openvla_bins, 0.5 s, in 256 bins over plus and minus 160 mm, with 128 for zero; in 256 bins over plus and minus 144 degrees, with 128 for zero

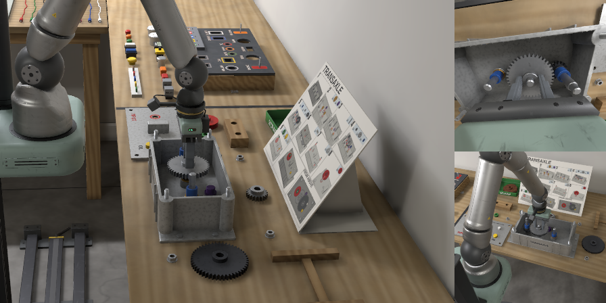R -94 19 1840, -5 89 46, -14 -46 88, 34. Camera 957, 6 -89 -46

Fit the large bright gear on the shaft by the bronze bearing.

127 145 137 128 128 128 103
